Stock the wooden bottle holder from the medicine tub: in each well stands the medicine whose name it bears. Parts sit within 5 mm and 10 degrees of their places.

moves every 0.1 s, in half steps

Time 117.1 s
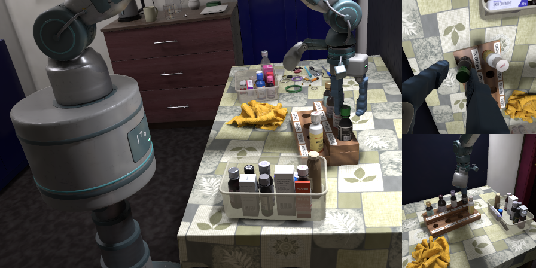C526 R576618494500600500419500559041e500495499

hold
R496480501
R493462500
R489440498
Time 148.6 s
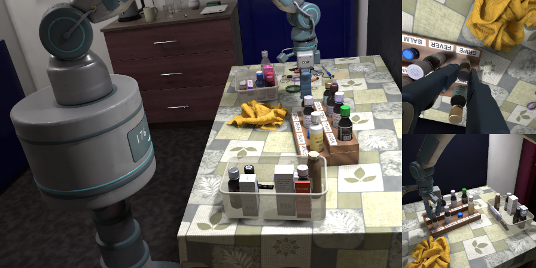C526 R567628551500600500519500598022e497500531

hold
hold
hold
hold
hold
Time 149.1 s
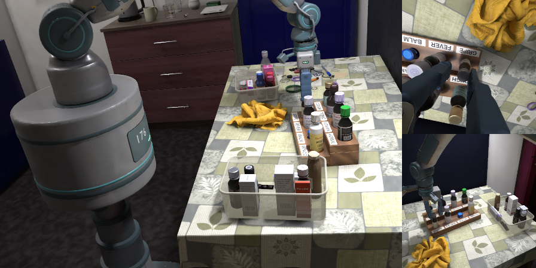C526 R567628551500600500519500598037e498500531

R498480500
R498458502
R498430502
R496410501
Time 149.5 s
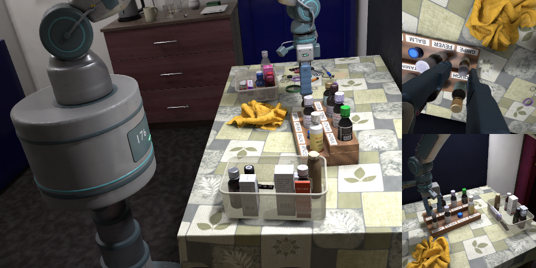C526 R567620552500600500519500598037e495495531

R485404497
R472412491
R447432482
R425454472500500500540
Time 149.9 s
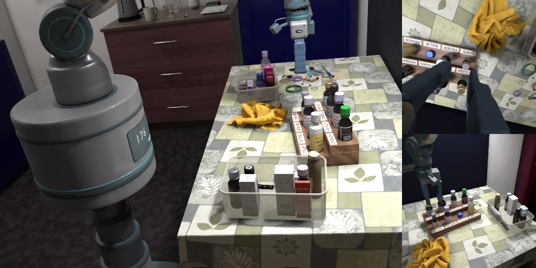C526 R561603550500600500519500598037e487481528

R412468468500500502540
R415476470500500502540
R437484478498500502540
R460490485498500500516
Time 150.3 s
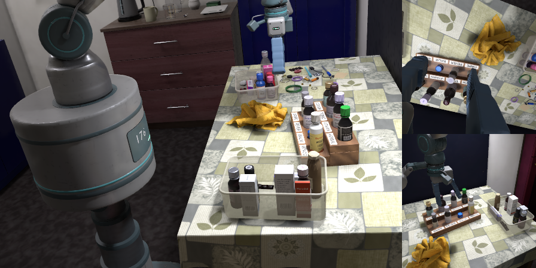C526 R545598545500600500519500598077e478468525

R482496493
R491498498
hold
hold
